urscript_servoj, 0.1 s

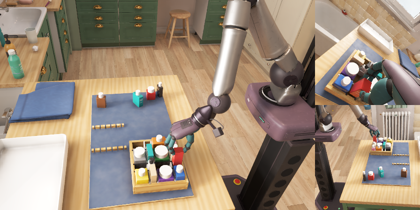R joints 15 41 40 126 58 -37 -54, 477 121 140, 2 0 -100, 100 -3 2, 28, tips 15 25 124, 24 68 125, 6 68 125, -10 42 56, -22 42 51. Torso joints 811. Base. Camera 707 745 872, -17 -76 -63, -98 17 6
servoj([0.2693, 0.7071, 0.7004, 2.1979, 1.0090, -0.6413, -0.9340])
rq_move(182)
set_thumb([0.015, 0.025, 0.124])
set_index([0.024, 0.068, 0.125])
set_middle([0.006, 0.068, 0.125])
set_ring([-0.010, 0.042, 0.056])
set_little([-0.022, 0.042, 0.051])
set_torso([0.811])
set_base([0.000, 0.000, 0.0000])

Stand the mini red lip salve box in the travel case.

servoj([0.2694, 0.7149, 0.6985, 2.1967, 0.9995, -0.6455, -0.9281])
rq_move(221)
set_thumb([0.016, 0.042, 0.120])
set_index([0.023, 0.060, 0.123])
set_middle([0.005, 0.061, 0.123])
set_ring([-0.011, 0.042, 0.056])
set_little([-0.021, 0.042, 0.051])
